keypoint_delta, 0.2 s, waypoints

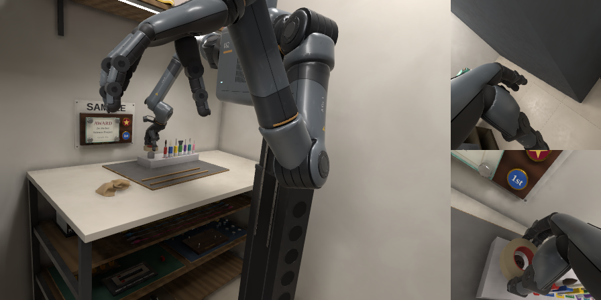R -355 291 1326, 0 100 0, -57 0 82, 65, tips 17 4 123, 27 86 125, 6 85 125, -14 42 57. L -82 18 346, -1 100 0, 89 1 45, 96, tips 17 13 122, 29 -106 123, 6 -107 125, -18 -107 121. Base. Camera 402, 2 20 98, 99 -11 0

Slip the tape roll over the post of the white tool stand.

R502504504491500511509500489t499512500i499494500m500495499r500499501 L499501499503499500502501500t500500500i500500500m500500500r500500500 B500500500
